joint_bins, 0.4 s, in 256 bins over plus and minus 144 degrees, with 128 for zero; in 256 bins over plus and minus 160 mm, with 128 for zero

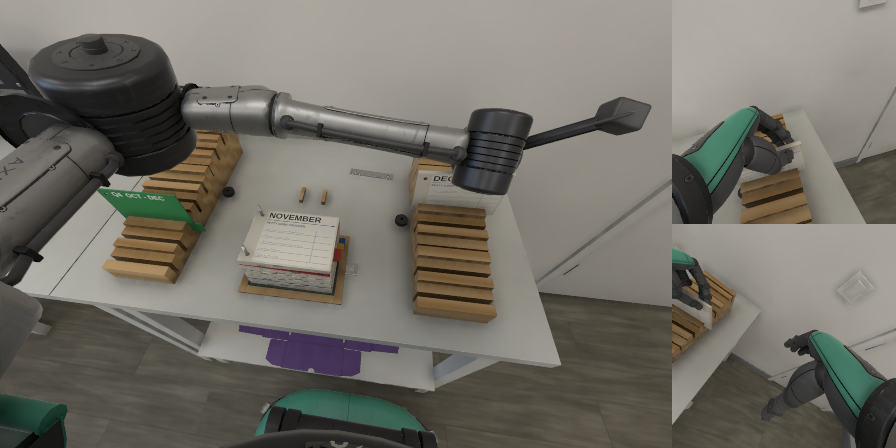R joints 116 105 -84 126 -93 76 -159, 405 -404 258, 1 1 -100, 100 0 1, 96, tips 15 -12 123, 21 106 124, 4 106 125, -13 107 122, -28 104 102. L joints 98 8 -96 100 35 -69 118, 498 -193 155, 17 -47 -86, -98 -8 -15, 2, tips 15 -37 124, 24 -54 125, 6 -55 125, -9 -40 58, -21 -40 52. Torso joints 224. Base. Head 8 45. Camera 144 11 465, 59 10 -80, 14 -99 -2

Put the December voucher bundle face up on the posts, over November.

128 128 128 128 128 128 128 255 128 128 128 128 128 128 128 128 128 128 128 128 128 128 128 132 128 136 123 146 126 118 0 128 128 128 128 128 128 128 128 128 127 127 127 128 127 127 126 128 128 128 128 128
